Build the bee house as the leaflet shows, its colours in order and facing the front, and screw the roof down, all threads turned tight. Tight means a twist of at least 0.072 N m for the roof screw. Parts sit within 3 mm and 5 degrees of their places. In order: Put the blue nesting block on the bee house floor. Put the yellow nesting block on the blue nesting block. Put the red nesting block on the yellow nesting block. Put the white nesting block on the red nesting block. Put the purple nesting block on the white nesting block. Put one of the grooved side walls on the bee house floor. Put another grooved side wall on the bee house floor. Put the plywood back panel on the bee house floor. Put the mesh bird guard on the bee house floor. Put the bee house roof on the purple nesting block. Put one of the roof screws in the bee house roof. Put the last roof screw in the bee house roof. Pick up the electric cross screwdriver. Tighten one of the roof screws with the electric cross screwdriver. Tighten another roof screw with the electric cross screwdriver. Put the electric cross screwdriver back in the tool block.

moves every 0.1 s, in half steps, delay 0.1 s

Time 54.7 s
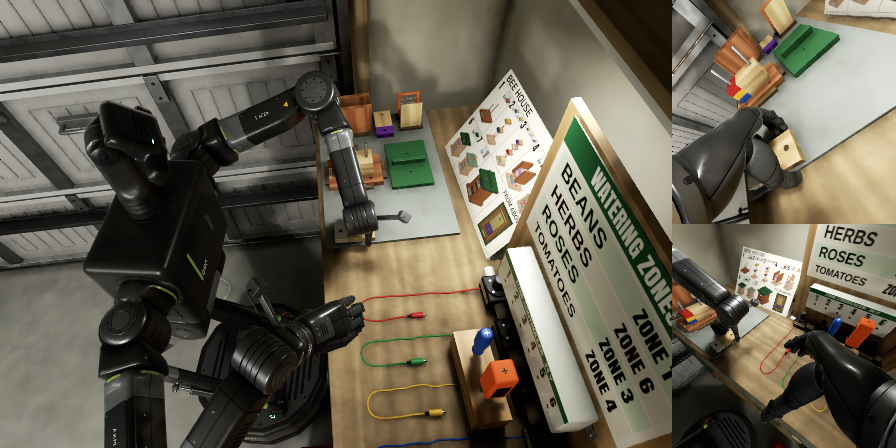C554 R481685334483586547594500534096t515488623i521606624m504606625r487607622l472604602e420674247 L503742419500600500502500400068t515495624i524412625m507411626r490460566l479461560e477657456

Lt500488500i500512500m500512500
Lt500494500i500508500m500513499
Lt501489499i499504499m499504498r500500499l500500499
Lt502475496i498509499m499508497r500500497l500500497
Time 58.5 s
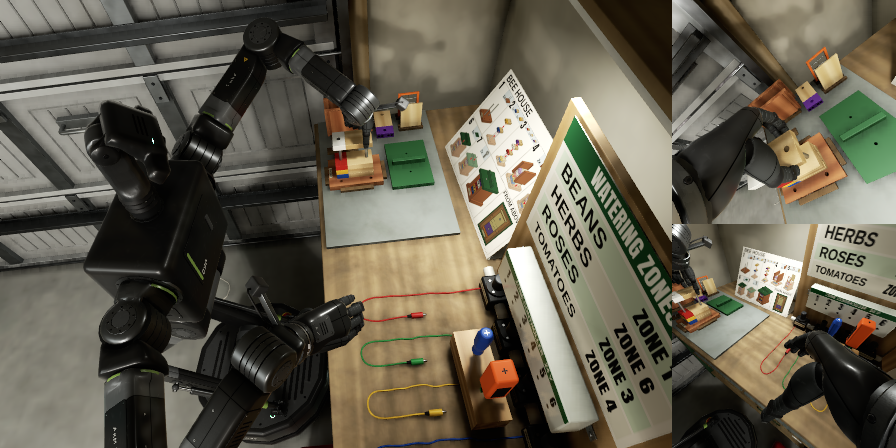C554 R481685334483587547594500534096t515488623i521606624m504606625r487607622l472604602e420674247 L503708475500600500508500400050t515486624i525421625m507421625r490458556l478458551e445647498

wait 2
L499502502
L498506503500498500500
L498508503
L499508502499496502500
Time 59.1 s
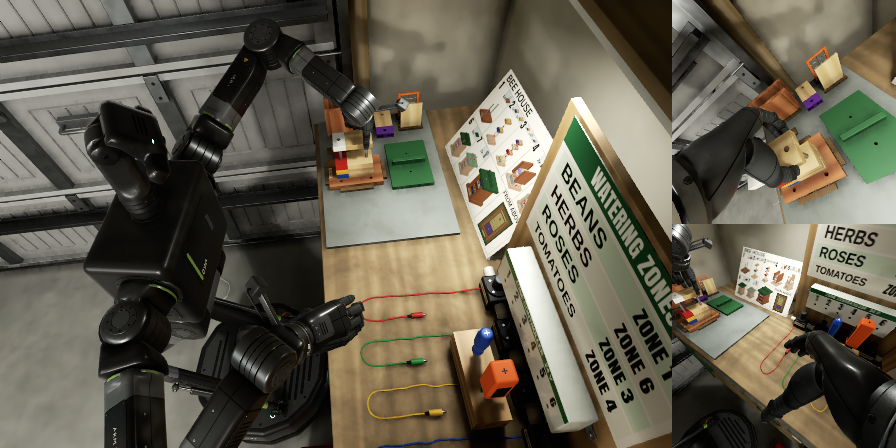C554 R481685334483587547594500534096t515488623i521606624m504606625r487607622l472604602e420674247 L503709475500600500509500400050t515486624i525421625m507421625r490458556l478458551e445647498

L499508502
L499508502
L497508500
L498508499
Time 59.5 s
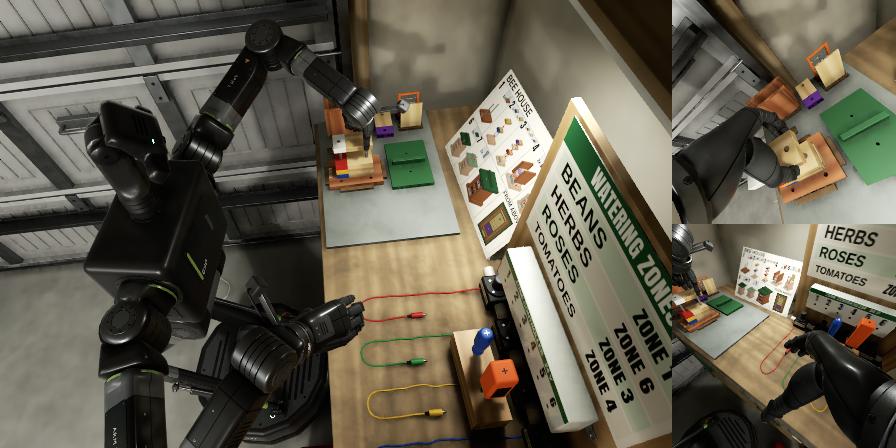C554 R481685334483587547594500534096t515488623i521606624m504606625r487607622l472604602e420674247 L503711475499600499510500401050t515486624i525421625m507421625r490458556l478458551e446648498

hold
hold
hold
L500516500
L499534502
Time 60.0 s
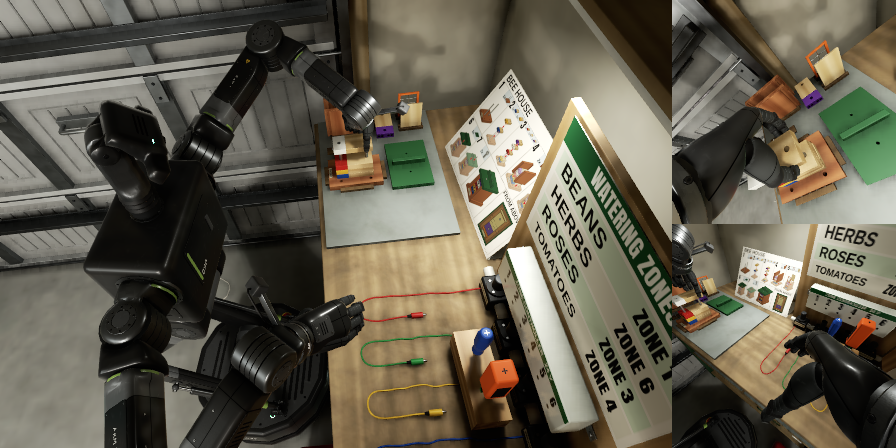C554 R481685334483587547594500534096t515488623i521606624m504606625r487607622l472604602e420674247 L503712475499600500510500401050t515486624i525421625m507421625r490458556l478458551e446648498

L497550500
L499550502
L498540499e508510499
L498526499t503474495i498514498m499513498r500499500e503502500
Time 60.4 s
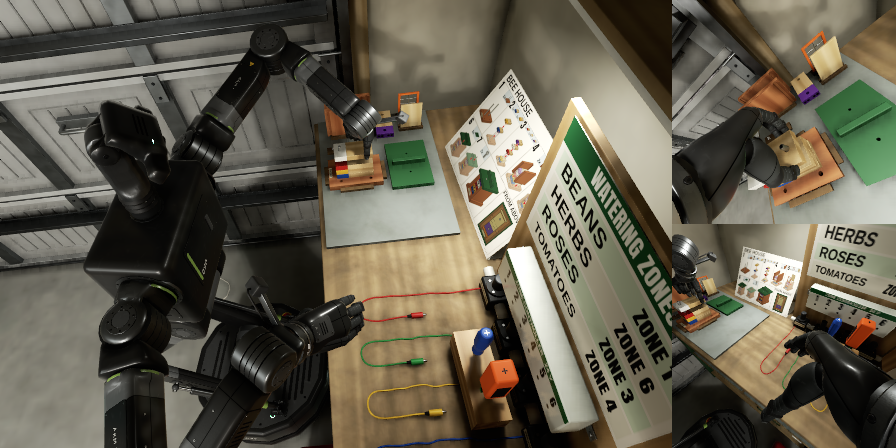C554 R481685334483587547594500534096t515488623i521606624m504606625r487607622l472604602e420674247 L503720475499600500510500401050t515486624i525421625m507421625r490458556l478458551e448652498

L498510499500500497500t501491499i499505499m500504499
Lt500501500i500499500m500499500r500501500
Lt500501500m500499500r500501500
Lt500501500i500498500m500498500
